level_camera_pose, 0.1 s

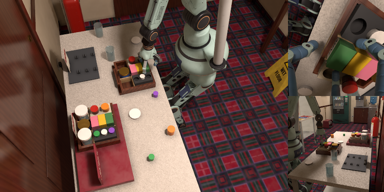R 14 1181 995, -3 100 -1, -97 -3 -24, 82, tips 0 -46 146, 44 25 147, -45 25 146. Base. Camera 1260, 0 83 55, 100 0 0
R504795499497600499403497476082t500500500i500500500m500500500 B500500500

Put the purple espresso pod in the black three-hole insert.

R504793499497600499403497476078i497499500m504498500
